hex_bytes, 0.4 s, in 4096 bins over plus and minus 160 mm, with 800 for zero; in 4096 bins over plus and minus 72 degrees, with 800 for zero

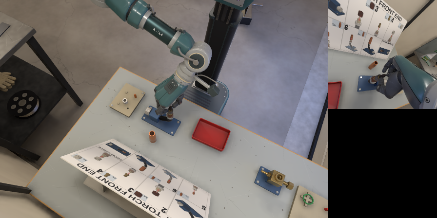R 16 708 325, 1 100 -1, -84 0 -54, 8, tips 17 31 106, 18 64 108, 6 43 74, -10 40 66, -21 39 60. Camera 863, 0 91 42, 100 1 0

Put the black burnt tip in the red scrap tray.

7FB7EF8008007FFABCEB7800800800800800800800800800800800800800800800
